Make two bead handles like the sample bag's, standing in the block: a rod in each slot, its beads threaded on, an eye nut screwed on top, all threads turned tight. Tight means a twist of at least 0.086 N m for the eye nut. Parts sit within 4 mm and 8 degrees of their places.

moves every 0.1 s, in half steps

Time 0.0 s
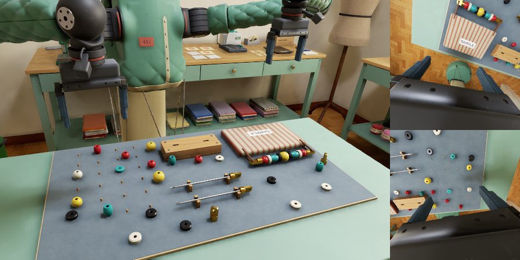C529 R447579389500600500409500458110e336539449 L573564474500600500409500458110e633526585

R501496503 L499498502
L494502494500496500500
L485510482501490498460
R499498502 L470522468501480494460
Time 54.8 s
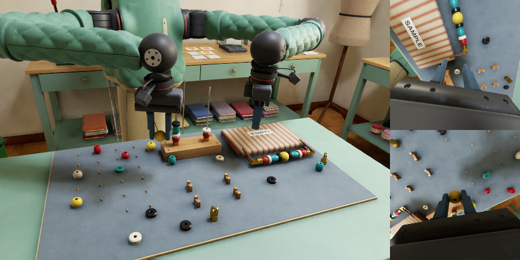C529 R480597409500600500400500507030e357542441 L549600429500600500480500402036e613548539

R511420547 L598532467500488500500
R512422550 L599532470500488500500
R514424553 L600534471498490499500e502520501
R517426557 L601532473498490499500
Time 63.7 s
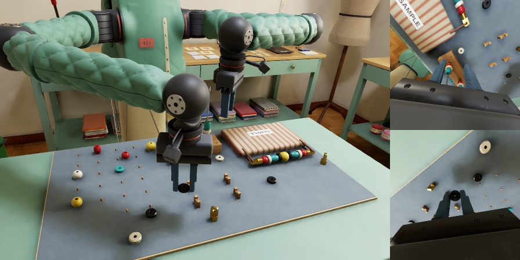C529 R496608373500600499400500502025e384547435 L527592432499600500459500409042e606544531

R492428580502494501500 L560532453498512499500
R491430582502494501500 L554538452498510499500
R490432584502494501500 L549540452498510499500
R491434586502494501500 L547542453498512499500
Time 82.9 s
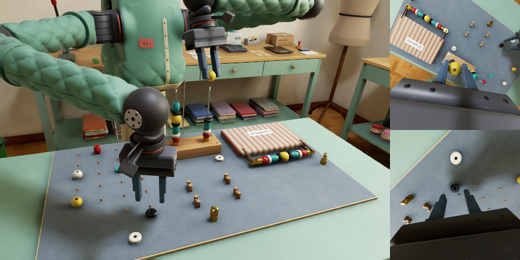C529 R477617369500600500400500507042e370549437 L513568440520594471419500441030e602521533

hold
hold
hold
hold
R502496501 L502498501
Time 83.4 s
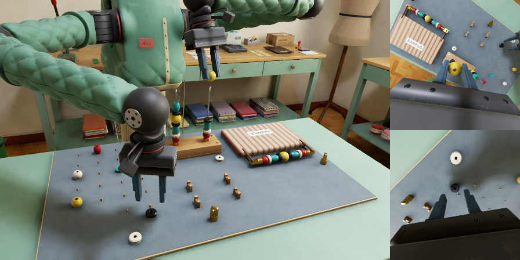C529 R478617370500600500400500507042e370549437 L513568440521593471419500441030e602521533

hold
R503496504 L501498503
hold
hold
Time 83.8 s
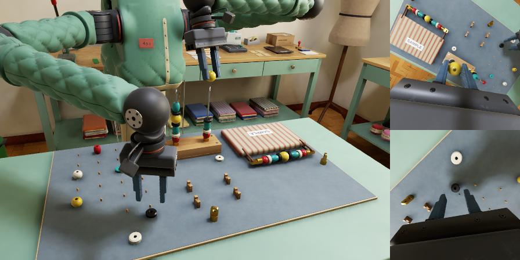C529 R478617370500600500400500507042e370549437 L513568440521593471419500441030e602521533

hold
R499518502 L501510503e497506494
R499538502 L501522503e498514492
R499544502 L501524503
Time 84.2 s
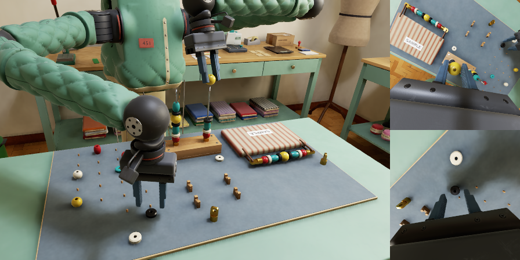C529 R478622369500600500400500507042e370551437 L513572440521594471419500441030e602521533

R502536501 L502522501
R501524503 L501510503
R500514504
L500496504
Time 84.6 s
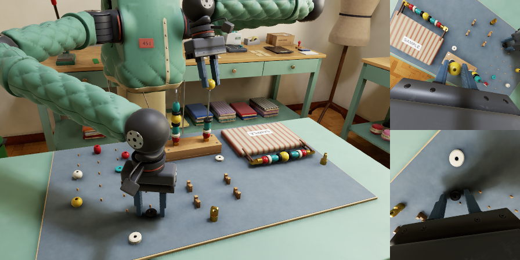C529 R478628369500600500400500507042e370554437 L513574440521594471419500441030e603523532

R501498503
R502496501500500500480
R501498503
R501498503
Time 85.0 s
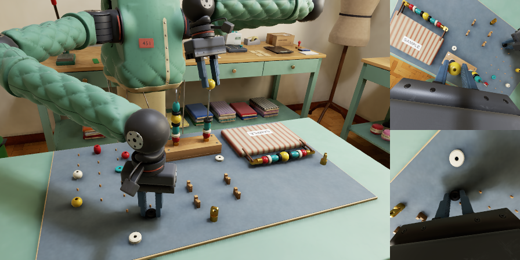C529 R478628369500600500400500507024e370554437 L513574440521594471419500441030e603523532

hold
R501498503
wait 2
L501534503
L501568503
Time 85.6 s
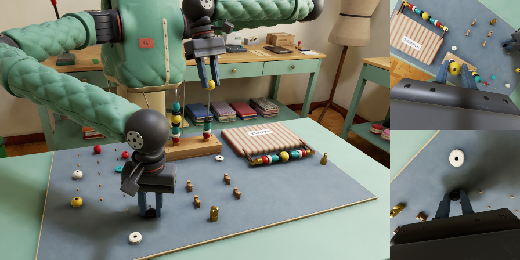C529 R478628369500600500400500507024e371554436 L513576440521593471419500441030e603524532

L501578503
L501558503500500500514
L501530503
L501508503
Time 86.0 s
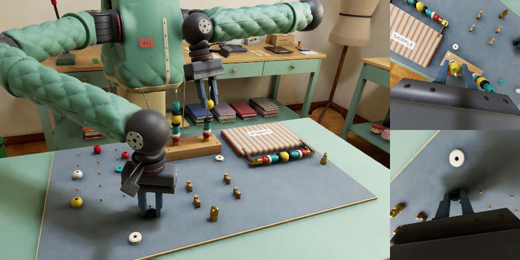C529 R478628369500600500400500507024e370554436 L513590440521594472419500441030e603531530

hold
R501494503 L500496504
R502478505500502500500 L495500513501498503500
R505456512500504500500 L489504524503496504500
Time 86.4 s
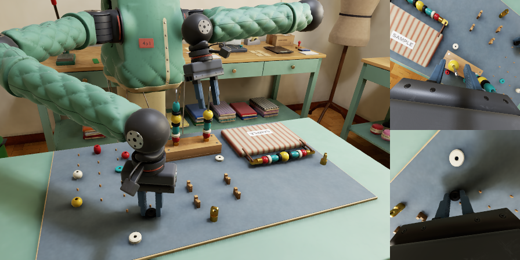C529 R478627369500600500400500508024e370554437 L513590441520594472419500441044e604532531

R515436531500508500500 L483510539505494507500
R527424551500514500500e514470499 L480514553509492509500
R534420567500516500500 L481518567510490510500
R536422575499516502500 L483518577509488512500
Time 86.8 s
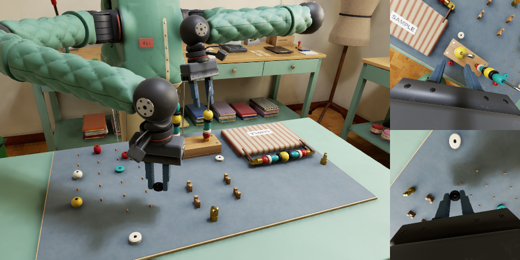C529 R482612379500600500401500516024e369546437 L509594451516596478423498436044e606535532

R537428578500518500500 L486516579509486512500e520520518
R537430578500518500500 L491516579512488511500
R538430580500520500500 L491516582512488511500
R540432581502520501500 L494516581512486511500
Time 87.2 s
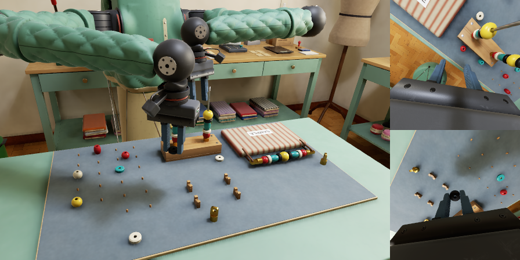C529 R490598395500600499405500530024e370539438 L506598468510599486430497429044e610538537

R542434582502520501500e532466499 L495514579512486511500
R542434585500520500500 L494514581513488509500
R539438583500520500500 L495512572511490508500
R541440587501522498500 L494512565510490508500
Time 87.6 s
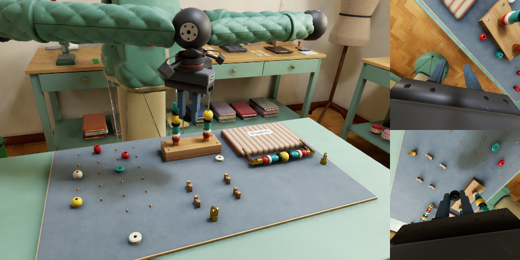C529 R497586410500600499409500542024e374531438 L505601482504600494436498423044e615542543

R541442587501522498500 L494508549508492507500e514512517
R542446589502520501500 L494504536507494504500e510508510
R541452587502518501500 L497500519
R539460583500516500500
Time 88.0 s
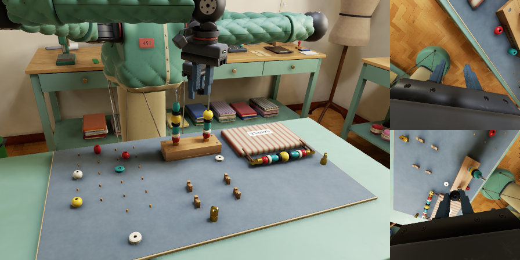C529 R507573431500600500418500557024e381523439 L504603492500600500440500420044e617543545

R533472568500512500500
R521482548500508500500
R511490526 L499498502
R501496510
